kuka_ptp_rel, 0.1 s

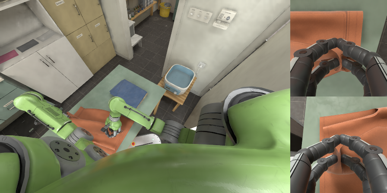R joints -52 -28 73 56 75 -119 48, 206 188 130, -42 37 -83, 66 75 0, 0, tips 18 -2 147, 18 7 148, -18 9 147, -18 -9 146. L joints 43 -4 50 65 118 144 -54, 380 509 126, -6 5 -100, 67 74 0, 0, tips 18 2 147, 18 -7 148, -18 -5 146, -18 12 146. Torso joints 777. Base. Head -12 63. Camera 95 -10 804, 44 -9 -89, -20 -98 0

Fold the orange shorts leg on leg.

R: PTP_REL {A1 -0.63, A2 0.41, A3 -0.09, A4 -0.40, A5 -0.19, A6 0.10, A7 0.34}
L: PTP_REL {A1 0.56, A2 -0.24, A3 0.18, A4 0.25, A5 -0.06, A6 -0.14, A7 -0.23}
L: GRIP(0.4)
SET_base({forward 2.0, left -2.8, turn_left -0.24})
